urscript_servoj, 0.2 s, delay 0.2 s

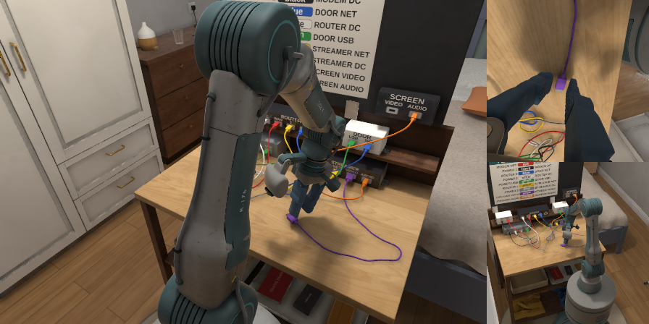R joints 11 15 122 11 54 -72, 417 -35 50, -14 18 -97, -79 58 22, 27. Torso joints 22. Base. Camera -209 -199 645, 74 37 -56, 42 -91 -5
servoj([0.1887, 0.2536, 2.1308, 0.1905, 0.9350, -1.2488])
rq_move(179)
set_torso([0.022])
set_base([0.000, 0.000, 0.0000])

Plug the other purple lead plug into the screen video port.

servoj([0.1743, 0.2909, 2.1626, 0.2044, 0.8656, -1.2542])
set_base([0.000, 0.000, 0.0001])
